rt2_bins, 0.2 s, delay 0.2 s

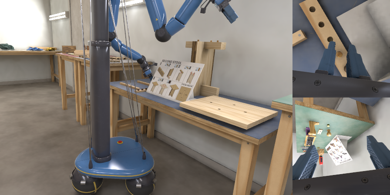R 395 -576 1220, 46 -49 -74, 71 70 -2, 94. L 389 146 760, 45 -27 -85, -49 -87 1, 24. Base. Camera -505 -1345 1089, 47 85 -26, 88 -47 4

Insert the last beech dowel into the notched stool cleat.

0 128 128 128 128 128 128 0 128 128 128 128 128 128 189 128 128 128
